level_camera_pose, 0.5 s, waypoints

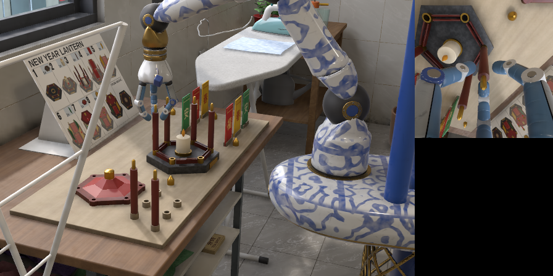R -122 522 1512, 0 100 -1, -94 1 35, 28, tips 0 -22 146, 19 11 146, -19 11 146. Base. Camera 671, 1 36 93, 100 -3 0
R470631628500600499406501535028t500500500i500500500m500500500 B500500500

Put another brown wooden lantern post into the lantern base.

R469613619500600499406501535030t500499500i501501500m499501500
